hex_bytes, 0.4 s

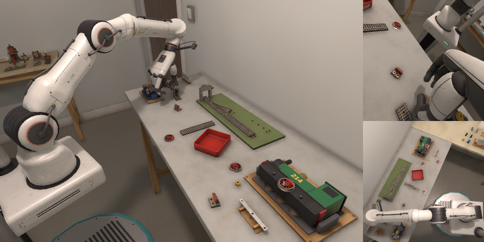R -107 481 1024, 3 100 6, -64 7 -76, 20, tips 24 37 154, 24 96 157, 9 62 105, -14 57 94, -30 56 85. Base. Camera 541, -5 54 84, 100 8 0

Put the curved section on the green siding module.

6F05AC8F37D3730DC5D8C800800800800800800800800800800800800800800800800800800
